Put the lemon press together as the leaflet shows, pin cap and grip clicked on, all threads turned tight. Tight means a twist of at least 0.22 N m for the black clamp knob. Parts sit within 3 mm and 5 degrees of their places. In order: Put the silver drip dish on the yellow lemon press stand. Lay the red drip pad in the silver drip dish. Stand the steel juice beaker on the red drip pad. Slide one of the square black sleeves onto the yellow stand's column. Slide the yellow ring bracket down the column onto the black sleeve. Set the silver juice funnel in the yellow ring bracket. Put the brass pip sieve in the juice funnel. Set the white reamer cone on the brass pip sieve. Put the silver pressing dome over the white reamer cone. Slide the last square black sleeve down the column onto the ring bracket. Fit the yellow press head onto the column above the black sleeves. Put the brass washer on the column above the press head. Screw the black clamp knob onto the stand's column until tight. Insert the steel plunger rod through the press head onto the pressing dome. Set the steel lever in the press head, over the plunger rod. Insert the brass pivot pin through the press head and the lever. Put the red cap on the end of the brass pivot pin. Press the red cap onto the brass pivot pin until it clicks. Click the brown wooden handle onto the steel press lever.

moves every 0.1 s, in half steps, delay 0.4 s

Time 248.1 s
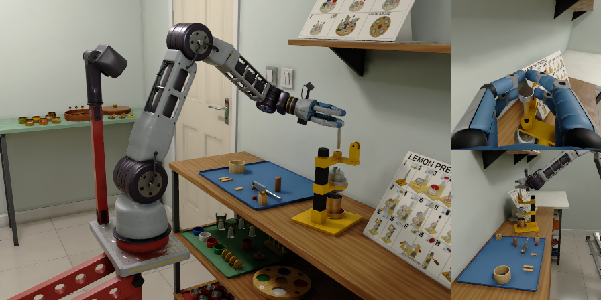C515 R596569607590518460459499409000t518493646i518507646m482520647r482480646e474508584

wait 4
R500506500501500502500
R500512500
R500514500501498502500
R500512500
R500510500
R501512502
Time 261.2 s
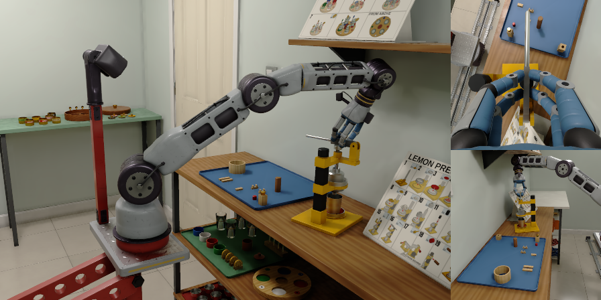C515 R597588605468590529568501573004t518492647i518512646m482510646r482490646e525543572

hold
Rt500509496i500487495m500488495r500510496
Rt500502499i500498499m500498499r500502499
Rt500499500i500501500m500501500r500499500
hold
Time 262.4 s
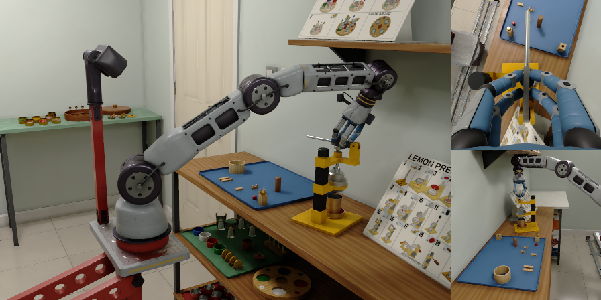C515 R598588604468590529569501573009t518489647i518514647m482513646r482488646e525544571

Rt500501500i500498500
hold
hold
Rm500498500
R493496504508496500500t500496500i500504500m500503500r500496500
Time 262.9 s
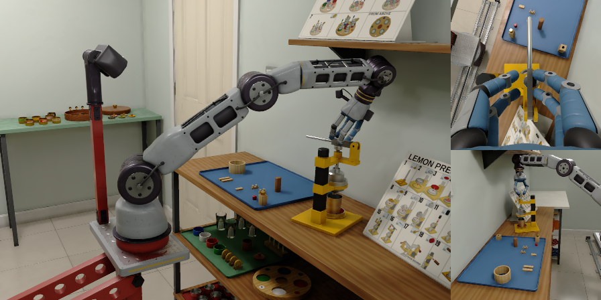C515 R596585603468590529569501573022t518482646i518519647m482519647r482482646e524542571

R485490513522492497500t500492500i500507500m500507500r500492500
R468482520538490495500i500507500m500508500
R451476525551492495500m500505500
R432482523554498498500
R417498517547510504500
R404520513537522512500
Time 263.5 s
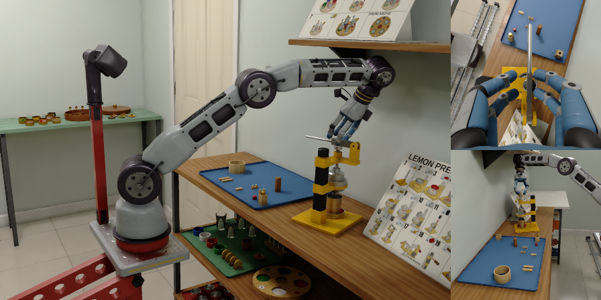C515 R594584605468587537566493575029t518477646i518522647m482522647r482478646e522540570

R397538511529530518500
R396562517525534526500
R399580525524536530500
R406596533527532534500
R416608540530522537500
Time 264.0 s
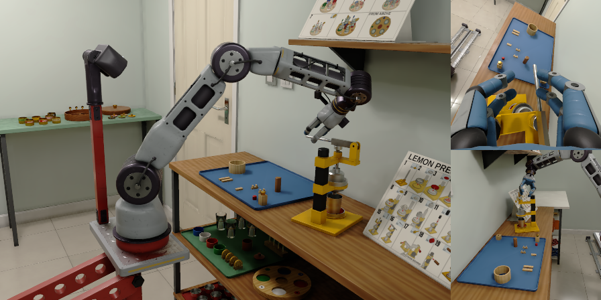C515 R575583611471566569571467562035t518475646i518525647m482526647r482475646e504521562

R431618542533512540500
R440622543538504541500
R448622543539498538500
R452622542538496536500
R459606536535496531500
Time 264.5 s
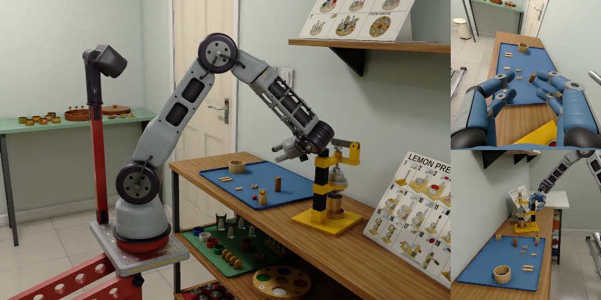C515 R552605620476539589592479534035t518475646i518525647m482526647r482475646e495515560

R467584529528496525500
R480552517519496515500
R490526507
R498504501502500501500
hold
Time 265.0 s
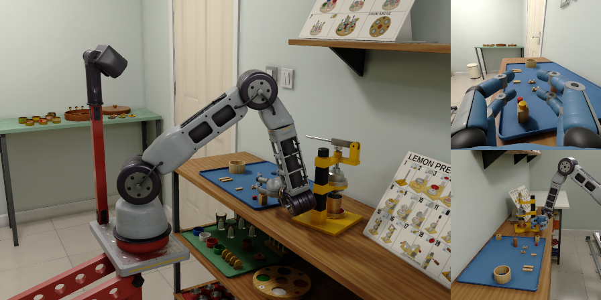C515 R539632630469501595595498531035t518475646i518525647m482526647r482475646e523540566

hold
R500512500t500501500i500498500m500498500r500501500
R501522502t500505500i500495500m500495500r500505500
R502524501i500495500m500495500
R502518501t500505500i500495500m500495500r500505500
R500512500t500505500i500495500m500495500r500505500
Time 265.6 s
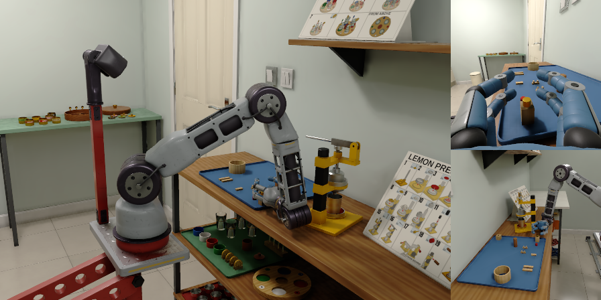C515 R537636631467493594595500533035t518475646i518525647m482526647r482475646e530550569

Rt500504500i500495500m500495500r500505500
Rt500505500i500495500m500495500r500505500
Rt500504500i500495500m500495500r500505500
Rt500504500i500495500m500494500r500500501
Rt500504500i500495500m500499500r500499500
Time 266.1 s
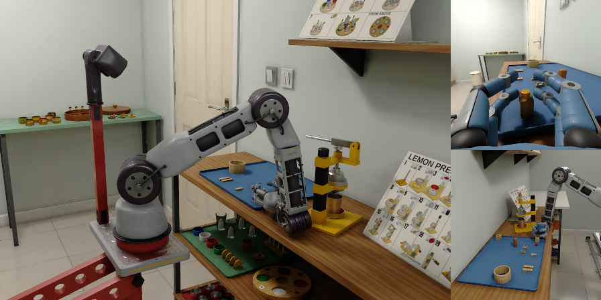C515 R538641632467493594595500533022t518482646i518519647m482519647r482481646e532554570

Rt500504500i500495499
Rt500504500i500494500
Rt500504500i500495500m500500499
Rt500504500i500495500
Rt500501500i500498499m500496499r500503499
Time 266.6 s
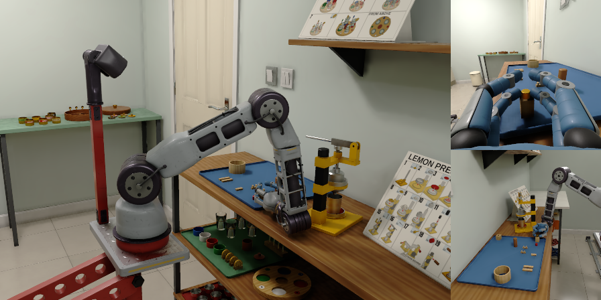C515 R537641632467494594595500533007t518488646i518512647m482515647r482484647e532554569

Rt500504498i500493497m500490498r500509498
Rt500503498i500494497m500492498r500507498
R500498500i500495498
R500494500
R500482500
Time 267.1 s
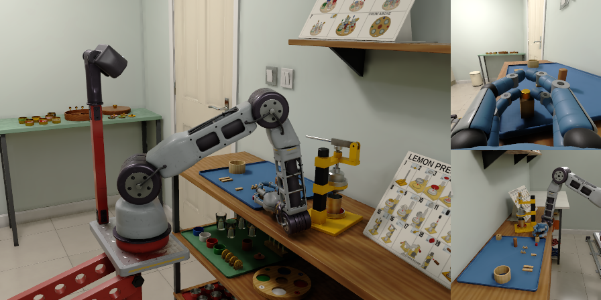C515 R537641632467494594595500533000t518493647i518506647m482514647r482484647e532554570

R500466500
R500454500
R500450500
R500460500
hold
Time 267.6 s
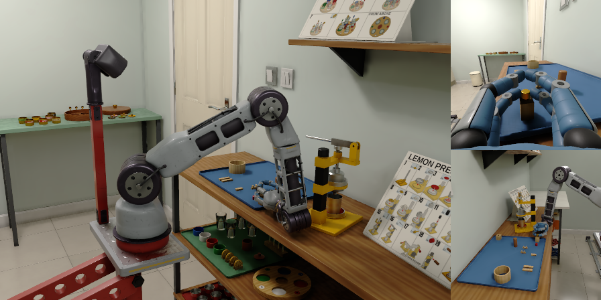C515 R537639632467494594595500533000t518493646i518506646m482513647r482485647e531553569

hold
Ri500496498
hold
R501496498498500501500t500502499
R510484493485502505500
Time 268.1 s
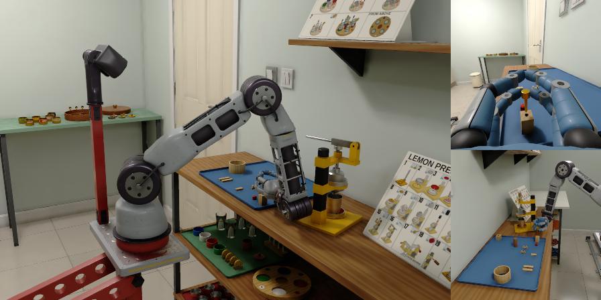C515 R537630632468494594595500533000t518493646i518506646m482513647r482485647e526545569

R523470487470504511500
R534452481455508516500
R542440475445512519500
R546430471439516519500
R551430468436522517500
R551426468437526513500
